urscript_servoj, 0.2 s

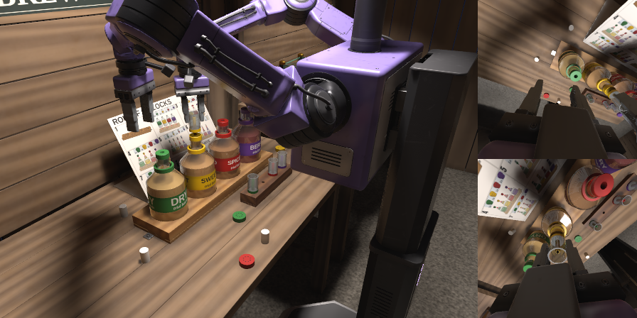R joints 124 -4 56 73 -20 -85 123, 501 66 291, 0 0 -100, -64 -77 0, 34. L joints 149 43 33 103 -26 -90 76, 490 269 346, 0 0 -100, 26 -97 0, 56. Torso joints 746. Base. Camera -190 795 671, 52 -72 -46, -81 -58 -1
servoj([2.1592, -0.0731, 0.9747, 1.2816, -0.3487, -1.4796, 2.1474]) # right
rq_move(163) # right
servoj([2.6037, 0.7569, 0.5785, 1.8003, -0.4559, -1.5782, 1.3226]) # left
rq_move(103) # left
set_torso([0.746])
set_base([0.000, 0.000, 0.0000])

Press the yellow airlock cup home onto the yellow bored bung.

servoj([2.1301, -0.0758, 0.9649, 1.2926, -0.3869, -1.4395, 2.1451]) # right
rq_move(255) # right
set_base([0.000, 0.000, -0.0004])
